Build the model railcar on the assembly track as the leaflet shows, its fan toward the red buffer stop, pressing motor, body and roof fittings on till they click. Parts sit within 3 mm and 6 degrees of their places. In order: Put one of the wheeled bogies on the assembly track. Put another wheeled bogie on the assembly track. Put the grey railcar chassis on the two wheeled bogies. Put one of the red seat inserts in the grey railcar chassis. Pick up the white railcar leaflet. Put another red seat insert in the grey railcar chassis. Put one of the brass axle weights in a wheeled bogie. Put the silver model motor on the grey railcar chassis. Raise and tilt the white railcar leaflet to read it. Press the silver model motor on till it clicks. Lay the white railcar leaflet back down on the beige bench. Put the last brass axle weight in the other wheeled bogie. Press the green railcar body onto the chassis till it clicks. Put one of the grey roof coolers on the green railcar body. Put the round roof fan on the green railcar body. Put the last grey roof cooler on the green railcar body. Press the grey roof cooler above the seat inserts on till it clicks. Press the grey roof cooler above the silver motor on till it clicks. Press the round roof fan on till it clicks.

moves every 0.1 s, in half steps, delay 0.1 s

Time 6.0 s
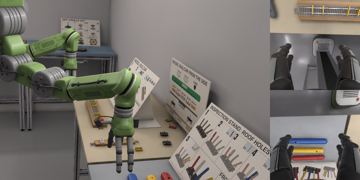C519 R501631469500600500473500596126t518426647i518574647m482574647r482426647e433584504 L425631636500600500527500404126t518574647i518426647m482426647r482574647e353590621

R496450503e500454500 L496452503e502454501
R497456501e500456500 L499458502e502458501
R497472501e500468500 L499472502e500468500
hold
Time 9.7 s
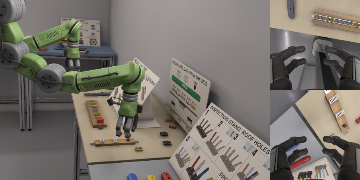C519 R506641523500600499532501595039t518472631i518527631m482527631r482473631e430591527 L426623649500600500541500409047t518532631i518469630m482469630r482531630e357583622

R501510539503510499500
R501504523501506498500
hold
R497498501
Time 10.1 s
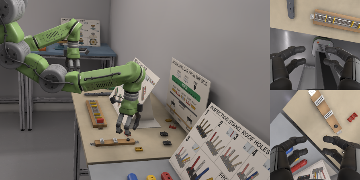C519 R507643531500600500539500592039t518472631i518527631m482527631r482473631e430592529 L426623649500600500541500409047t518532631i518469630m482469630r482531630e357583622

hold
hold
hold
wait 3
B501500502
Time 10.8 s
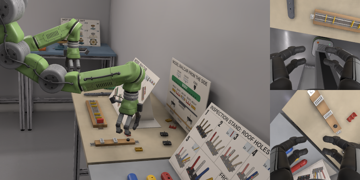C519 R507643531500600500539500592039t518472631i518527631m482527631r482473631e430592529 L426623649500600500541500409047t518532631i518469630m482469630r482531630e357583622

B507497512
R497498501 B518492529
B530487547
R507504500 B538485559
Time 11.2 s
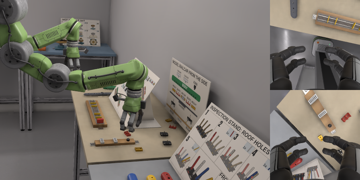C519 R515642542501600500532500595039t518472631i518527631m482527631r482473631e440592534 L425622653500600500548500412047t518532631i518469630m482469630r482531630e361583621

B541484562
B538485558
B530487547
B518492529
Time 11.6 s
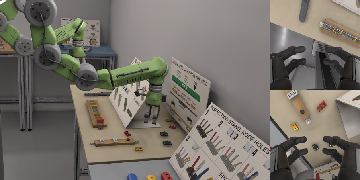C519 R537644567499600500516500599039t518472631i518527631m482527631r482473631e461592547 L431623663499600500561501421047t518532631i518469630m482469630r482531630e369583620

hold
R484490496
hold
hold
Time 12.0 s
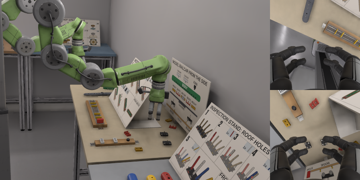C519 R536642570501600500514500599039t518472631i518527631m482527631r482473631e463592549 L427622664500600500563500422047t518532631i518469630m482469630r482531630e369583620

hold
hold
hold
hold
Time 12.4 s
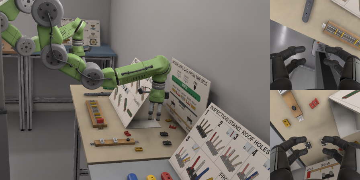C519 R538643570500600500514500599039t518472631i518527631m482527631r482473631e464592549 L430623664499600500563500422047t518532631i518469630m482469630r482531630e370583620

hold
hold
R511506505500494497500
R533518515500488494500
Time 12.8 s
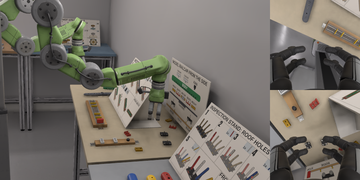C519 R538643570501600500513500599039t518472631i518527631m482527631r482473631e464592549 L428622664500600500563500422047t518532631i518469630m482469630r482531630e369583620

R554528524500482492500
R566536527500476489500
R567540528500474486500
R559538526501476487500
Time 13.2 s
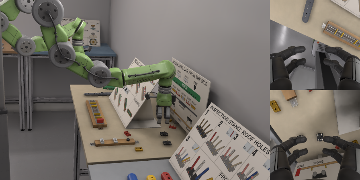C519 R551651576507600500497501600039t518472631i518527631m482527631r482473631e473589553 L429623664500600500563500422047t518532631i518469630m482469630r482531630e370583620

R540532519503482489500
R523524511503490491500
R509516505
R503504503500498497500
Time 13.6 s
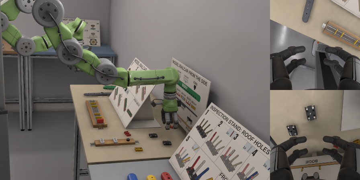C519 R558656579512599501488500599039t518472631i518527631m482527631r482473631e477587554 L429623664500600500563500422047t518532631i518469630m482469630r482531630e369583620

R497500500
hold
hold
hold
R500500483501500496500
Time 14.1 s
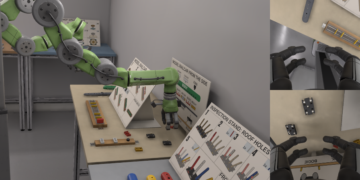C519 R558657579512599501488500599039t518472631i518527631m482527631r482473631e477588554 L429623664500600500563500422047t518532631i518469630m482469630r482531630e369583620

R501502465501500493500
R502506443501498490500
R503508431503498489500
R501510426503498486500
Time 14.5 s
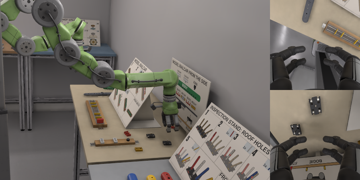C519 R558658570517598502487500599039t518472631i518527631m482527631r482473631e472592549 L429623664500600500563500422047t518532631i518469630m482469630r482531630e369583620

R501512432503498486500
R502514452501498490500
R502516472500500494500
R500512489
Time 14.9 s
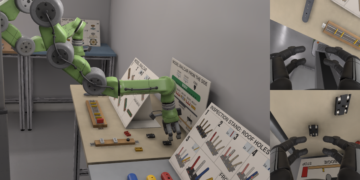C519 R559660558525597504486499599039t518472631i518527631m482527631r482473631e467596544 L429622664500600500563500422047t518532631i518469630m482469630r482531630e370583620

hold
hold
hold
hold
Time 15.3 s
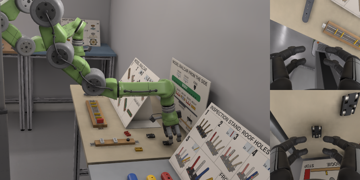C519 R560662558526597504486500599039t518472631i518527631m482527631r482473631e467597544 L429623664500600500563500422047t518532631i518469630m482469630r482531630e370583620

R496506504
R493516510
R493524507500498500500
R497524503
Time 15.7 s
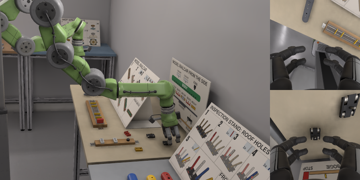C519 R559665559526597504486500599039t518472631i518527631m482527631r482473631e467597544 L429623664500600500563500422047t518532631i518469630m482469630r482531630e370583620

R497522500
R497518500
R497508500
hold
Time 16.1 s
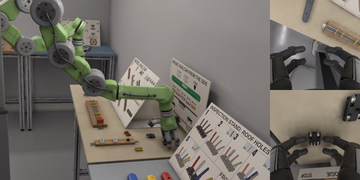C519 R559669559526597504485500599039t518473631i518527630m482527631r482473631e467597544 L429623664500600500563500422047t518532631i518469630m482469630r482531630e370583620

hold
hold
Rt500507500i500495500m500495500r500505500
hold
Ri500495500m500495500r500505500
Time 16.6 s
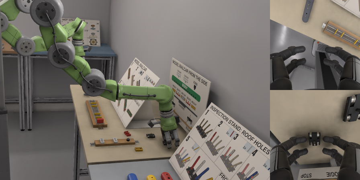C519 R559669559526597504485500599033t518476631i518525630m482525631r482475631e467597544 L429623664500600500563500422047t518532631i518469630m482469630r482531630e370583620

Ri500495500m500495500r500505500
Ri500495500m500495500r500505500
Rt500501500i500499500
Rt500500498i500497498m500497498r500503498
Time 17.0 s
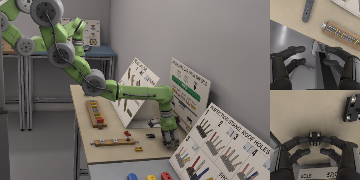C519 R559669559526597504485500599025t518479631i518520631m482519631r482481631e467597544 L429623664500600500563500422047t518532631i518469630m482469630r482531630e370583620

Rt500503497i500492496m500493496r500507496
Rt500506496i500488494m500490494r500510494
Rm500492496r500508496
R497490500t500509497i500488496m500493498r500507498
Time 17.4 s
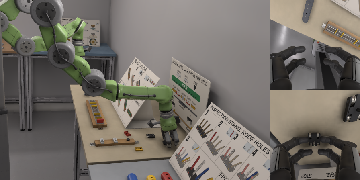C519 R559669559526597504485500599023t518480629i518518629m482511626r482489626e467597544 L429623664500600500563500422047t518532631i518469630m482469630r482531630e370583620

R496476499500502500500i500488496
R486460500500508500500m500497501r500503501
R468448502500516500500t500506498i500490497m500501502r500499502
R448438505500524500500t500505498i500492497m500504502r500496502
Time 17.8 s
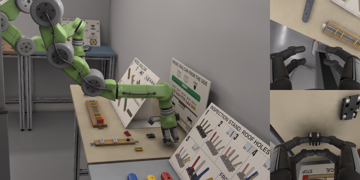C519 R557663559526597503489500599022t518480630i518519630m482507626r482493626e463598544 L429623664500600500563500422047t518532631i518469630m482469630r482531630e370583620

R431430506500530500500t500504499i500494498m500505502r500495502
R421430510500532500500t500503499i500495498m500505502r500495502
R417434514499532501500t500502499i500496498m500504502r500496502
R414444526499534501500i500496499
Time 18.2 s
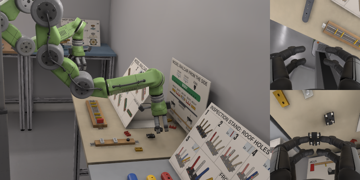C519 R543649560527596498510499600023t518480631i518519631m482512628r482488628e450601544 L429623664500600500563500422047t518532631i518469630m482469630r482531630e370583620

R414454537500534503500m500502501r500498501
R412464548500534503500t500502499i500497499m500502501r500498501
R412474557500534503500
R415484563500534503500
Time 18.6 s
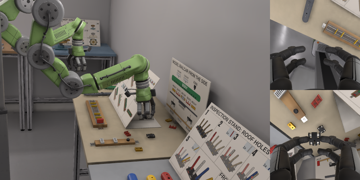C519 R525640569526596492533499594024t518479631i518519631m482515630r482485630e440602545 L429623664500600500563500422047t518532631i518469630m482469630r482531630e370583620

R416490567500534503500
R419494570500532500500m500501500r500499500
R419498572500528500500
R422500572501522501500
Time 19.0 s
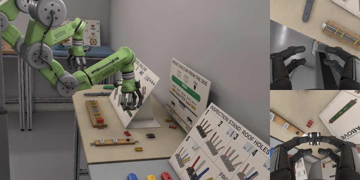C519 R508638582523596486554499584024t518479631i518519631m482515630r482485630e435602547 L429623664500600500563500422047t518532631i518469630m482469630r482531630e370583620

R422504572i500496498m500499500r500501500
R428508567500504503500t500504499i500494498m500497499r500503499
R435514556t500505498i500493497
R451518542t500504498i500494497
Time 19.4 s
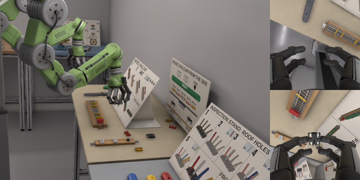C519 R493639597522596484561500580024t518479631i518519631m482514630r482486630e433602550 L429623664500600500563500422047t518532631i518469630m482469630r482531630e370583620

R469522526t500503499i500495498
R485518513i500496498m500501500r500499500
Rt500502499
Rm500502501r500498501
